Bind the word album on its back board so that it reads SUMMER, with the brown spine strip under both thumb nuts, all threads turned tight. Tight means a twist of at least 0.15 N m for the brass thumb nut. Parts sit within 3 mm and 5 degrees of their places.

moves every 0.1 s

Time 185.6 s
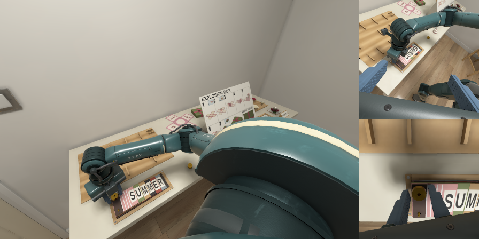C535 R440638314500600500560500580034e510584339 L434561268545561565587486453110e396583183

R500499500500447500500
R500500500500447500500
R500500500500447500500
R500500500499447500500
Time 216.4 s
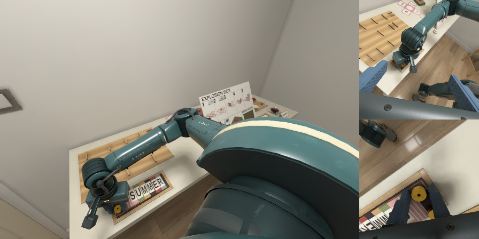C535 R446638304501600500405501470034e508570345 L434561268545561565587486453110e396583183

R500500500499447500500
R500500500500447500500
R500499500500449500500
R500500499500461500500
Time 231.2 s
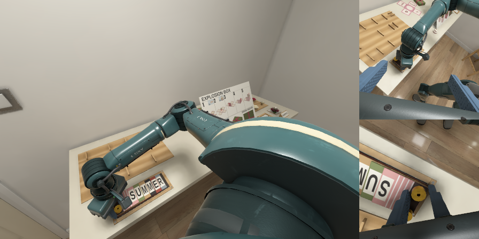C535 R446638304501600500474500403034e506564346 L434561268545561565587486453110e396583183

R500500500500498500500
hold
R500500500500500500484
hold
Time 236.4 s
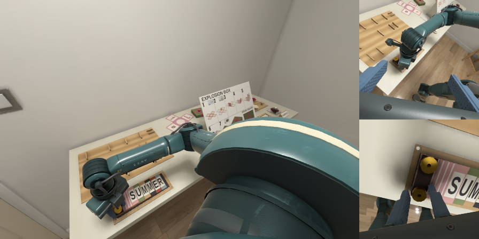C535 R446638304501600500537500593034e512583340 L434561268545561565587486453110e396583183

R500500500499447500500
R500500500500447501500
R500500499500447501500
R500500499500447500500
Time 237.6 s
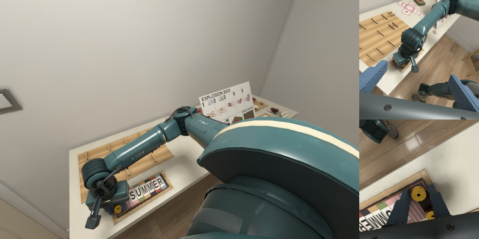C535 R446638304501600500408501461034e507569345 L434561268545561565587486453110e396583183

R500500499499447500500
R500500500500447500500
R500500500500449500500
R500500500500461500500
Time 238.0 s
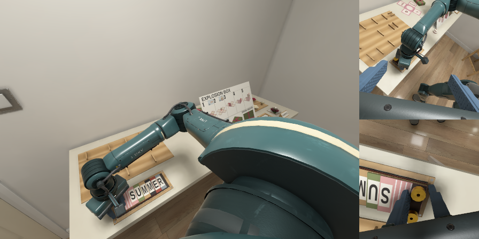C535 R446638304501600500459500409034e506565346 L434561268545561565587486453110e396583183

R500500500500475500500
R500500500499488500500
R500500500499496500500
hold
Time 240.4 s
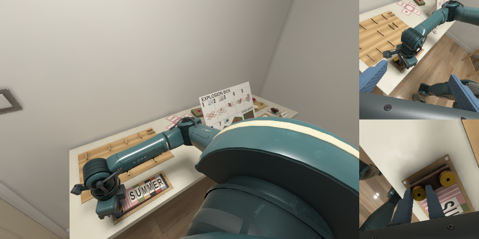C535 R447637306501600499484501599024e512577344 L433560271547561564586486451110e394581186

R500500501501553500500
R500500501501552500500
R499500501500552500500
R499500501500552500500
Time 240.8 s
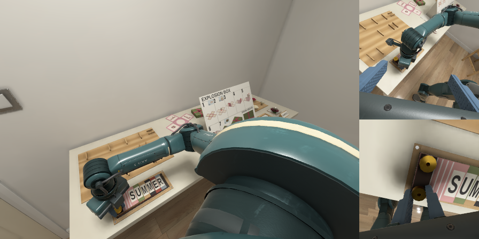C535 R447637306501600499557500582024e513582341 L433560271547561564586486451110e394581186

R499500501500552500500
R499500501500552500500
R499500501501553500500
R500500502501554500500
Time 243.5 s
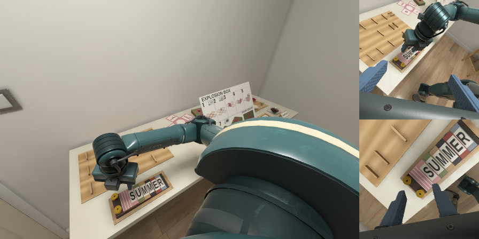C535 R453614315482597516598517506051e522579345 L434561268545561565587486453110e396583183

R522470535515475507500
R522471534516476505505
R521473532516478504500
R518476529515480503500
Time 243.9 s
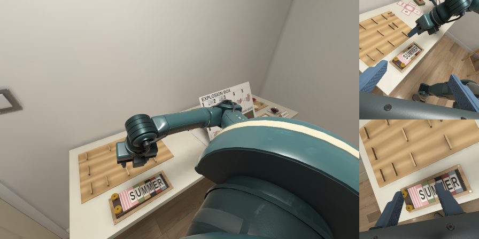C535 R462602329467590528588519543058e542566350 L434561268545561565587486453110e396583183

R513482521511486502500
R508489513507492501500
R504495506504496500500
R501499502
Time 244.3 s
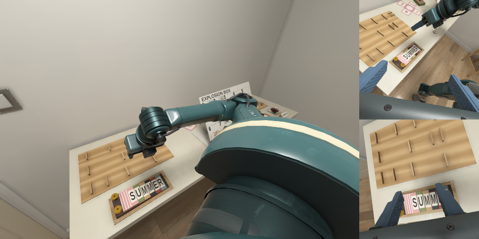C535 R465597334462587533582515555058e552560350 L434561268545561565587486453110e396583183

hold
hold
hold
hold
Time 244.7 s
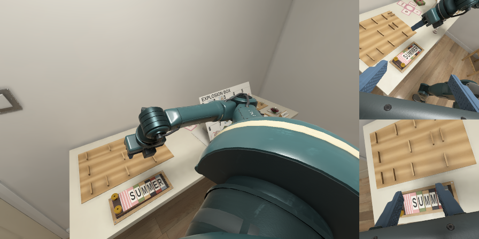C535 R465598334462587533582515555058e552560350 L434561268545561565587486453110e396583183

hold
hold
hold
hold
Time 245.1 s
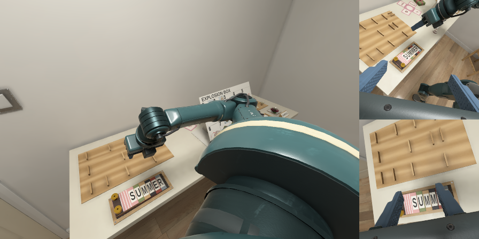C535 R465598334462587533582515555058e552560350 L434561268545561565587486453110e396583183

done
